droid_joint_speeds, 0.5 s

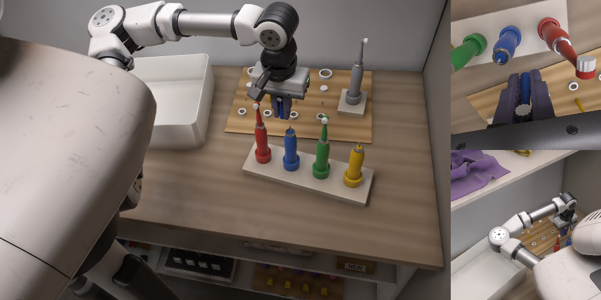R joints -34 97 79 123 79 95 88, 588 -187 186, 1 -1 -100, -2 100 -1, 12. Torso joints 640. Base. Camera 52 -391 800, 51 36 -78, 40 -90 -16

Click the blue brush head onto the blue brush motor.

[0.11, 0.05, -0.06, 0.02, -0.08, 0.00, -0.11, 1.00, 0.001, 0.000, 0.000, 0.000]
